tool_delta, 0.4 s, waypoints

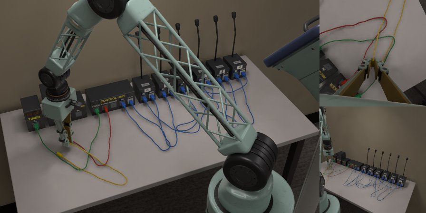R -377 1258 1245, -1 100 0, -36 0 -93, 12. Base. Camera 1317, 0 65 76, 100 0 0

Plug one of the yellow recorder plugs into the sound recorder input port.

R494451482500501533488 B500500500
